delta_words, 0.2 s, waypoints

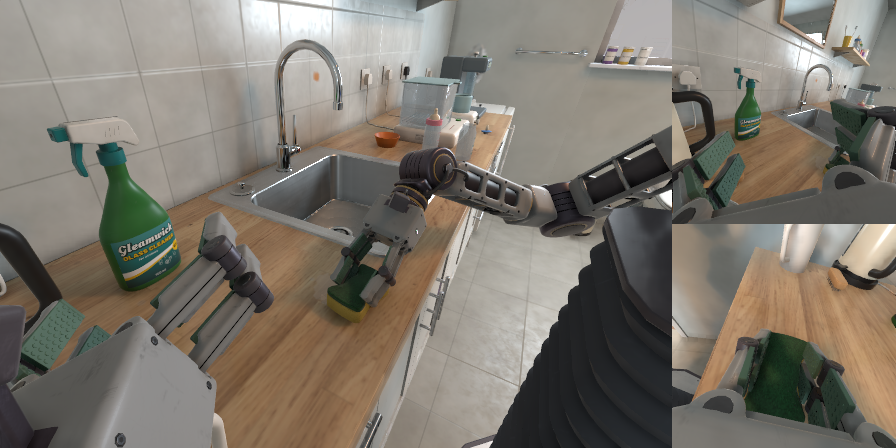R 41 335 384, -53 59 -61, -76 0 65, 45. L -125 157 178, -23 7 97, 87 -44 24, 112. Camera 532, 1 51 86, 100 -2 0

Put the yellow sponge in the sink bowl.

R right 1 down 2 away 10 tipright 1 close 2 L right 0 tipaway 0
